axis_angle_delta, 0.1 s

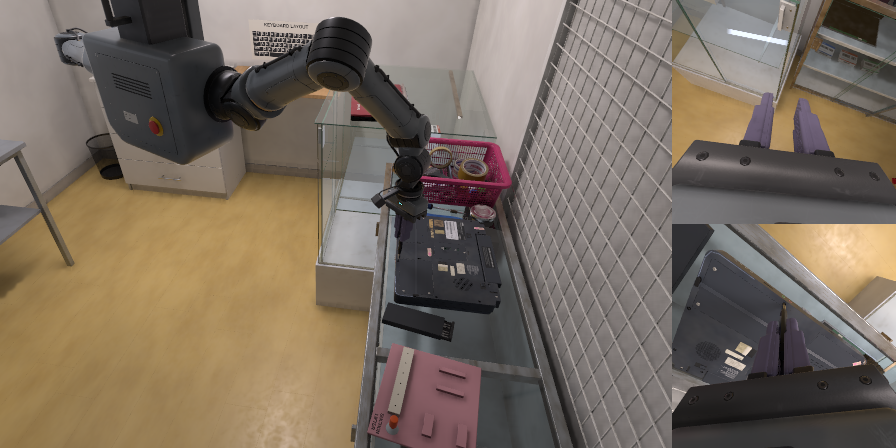R 163 -614 1077, 0 0 -100, 32 95 0, 9. L 477 259 1164, 43 -61 -67, -82 -57 0, 26. Base. Camera -663 -917 1758, 68 42 -60, 53 -84 2

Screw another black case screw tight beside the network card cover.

right position: -0.1 0.0 -0.2; rotation: 0.00 0.00 -1.00 28.0; gripper: 0.0
left position: 0.0 0.0 0.0
base: 0.0 0.0 0.0
